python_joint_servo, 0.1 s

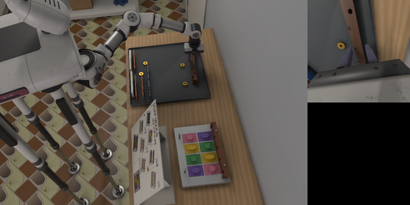R joints -41 101 119 68 68 68 -90, 861 123 70, 1 0 -100, 94 -35 1, 39. Torso joints 684. Base. Camera 279 -918 1336, 16 55 -82, 93 -37 -7
arm.servo_j([-0.711, 1.760, 2.080, 1.189, 1.180, 1.181, -1.566])
arm.gripper.move(0.039)
torso.move(0.684)
base.move(0.000, 0.000, 0.000)

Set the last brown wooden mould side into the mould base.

arm.servo_j([-0.714, 1.759, 2.081, 1.197, 1.185, 1.172, -1.568])
